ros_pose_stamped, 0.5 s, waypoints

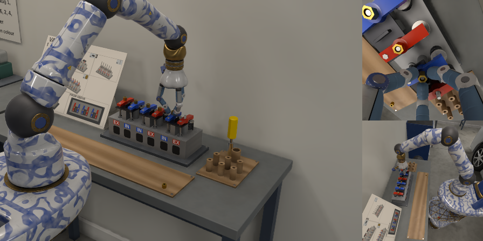R 567 -92 146, 0 0 -100, 43 -90 0, 16, tips 0 -16 147, 14 8 146, -14 8 146. Base. Camera -567 -798 737, 78 46 -43, 52 -85 4
pose: {position: {x: 0.5674, y: -0.0918, z: 0.1458}, orientation: {x: 0.975, y: 0.221, z: -0.001, w: 0.002}}
gripper: {position: 0.0161}
thumb: {thumb_x: 0.0000, thumb_y: -0.0156, thumb_z: 0.1465}
index: {index_x: 0.0142, index_y: 0.0079, index_z: 0.1462}
middle: {middle_x: -0.0141, middle_y: 0.0083, middle_z: 0.1462}
base: {forward: 0.0000, left: 0.0000, turn_left: 0.000}

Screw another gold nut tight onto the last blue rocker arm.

pose: {position: {x: 0.5674, y: -0.0915, z: 0.1457}, orientation: {x: 0.705, y: 0.710, z: 0.000, w: 0.003}}
gripper: {position: 0.0176}
thumb: {thumb_x: 0.0000, thumb_y: -0.0167, thumb_z: 0.1465}
index: {index_x: 0.0144, index_y: 0.0089, index_z: 0.1465}
middle: {middle_x: -0.0146, middle_y: 0.0084, middle_z: 0.1462}
base: {forward: 0.0002, left: 0.0000, turn_left: 0.000}
